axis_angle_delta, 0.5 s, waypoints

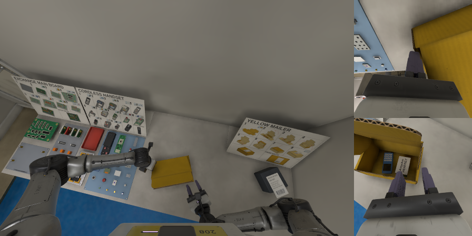R 137 -82 163, 78 27 -56, 44 -88 19, 40. L 235 165 90, -21 -4 -98, -35 -93 11, 0. Base. Head 0 69. Camera 216 0 921, 36 0 -93, 0 -100 0

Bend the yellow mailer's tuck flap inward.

right position: -2.0 1.7 3.2; rotation: -0.47 -0.24 0.85 21.6
left position: -0.1 0.0 -0.5; rotation: 0.94 -0.19 0.29 0.6; gripper: 0.0
base: 0.0 0.0 0.0
head: 0.2 -0.1
